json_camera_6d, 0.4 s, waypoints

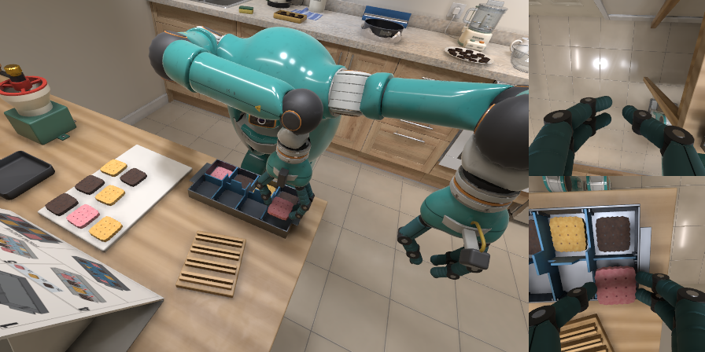R 39 65 586, -8 72 69, 91 34 -24, 45, tips 0 -33 145, 12 30 146, -12 30 146. L 256 132 412, 2 74 67, -91 -26 32, 12, tips 0 15 145, 12 -14 146, -12 -14 146. Base. Camera 510, 8 -72 -69
{"right": {"position": [0.039, 0.065, 0.586], "rotation": [0.406, -0.612, 0.678, 0.910, 0.337, -0.241], "gripper": 0.045, "thumb": [0.000, -0.033, 0.145], "index": [0.012, 0.030, 0.146], "middle": [-0.012, 0.030, 0.146]}, "left": {"position": [0.256, 0.132, 0.412], "rotation": [-0.411, 0.615, -0.673, -0.911, -0.259, 0.319], "gripper": 0.012, "thumb": [0.000, 0.015, 0.145], "index": [0.012, -0.014, 0.146], "middle": [-0.012, -0.014, 0.146]}, "base": [0.000, 0.000, 0.000]}

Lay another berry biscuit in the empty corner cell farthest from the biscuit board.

{"right": {"position": [0.038, 0.067, 0.589], "rotation": [0.408, -0.609, 0.680, 0.910, 0.331, -0.250], "gripper": 0.031, "thumb": [0.000, -0.024, 0.144], "index": [0.012, 0.023, 0.145], "middle": [-0.012, 0.023, 0.145]}, "left": {"position": [0.256, 0.132, 0.412], "rotation": [-0.411, 0.615, -0.673, -0.912, -0.259, 0.319], "gripper": 0.012, "thumb": [0.000, 0.015, 0.145], "index": [0.012, -0.013, 0.146], "middle": [-0.012, -0.013, 0.146]}, "base": [0.000, 0.000, 0.000]}
